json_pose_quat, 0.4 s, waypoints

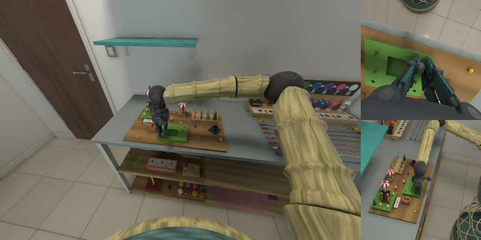R 645 110 65, 0 0 -100, 13 99 0, 15. Camera 136 1 554, 78 1 -62, 1 -100 0
{"arm": {"position": [0.645, 0.110, 0.065], "rotation": [0.002, 0.066, 0.998, 0.002], "gripper": 0.015}}

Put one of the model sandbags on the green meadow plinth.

{"arm": {"position": [0.644, 0.110, 0.056], "rotation": [0.001, 0.066, 0.998, 0.001], "gripper": 0.000}}
